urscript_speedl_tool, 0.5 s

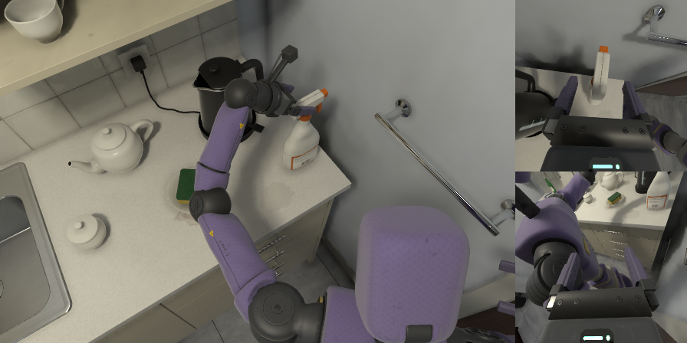R 378 616 133, -88 29 36, 44 24 87, 68. L 69 640 554, 68 59 43, 55 -1 -84, 68. Camera 925, -3 87 50, 100 4 0

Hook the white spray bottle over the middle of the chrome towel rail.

speedl(in_tool([0.000, -0.001, 0.000, 0.00, 0.00, 0.00]), a=5) # right
rq_move(0) # right
speedl(in_tool([0.015, 0.003, 0.008, -0.03, 0.02, 0.05]), a=5) # left
rq_move(0) # left
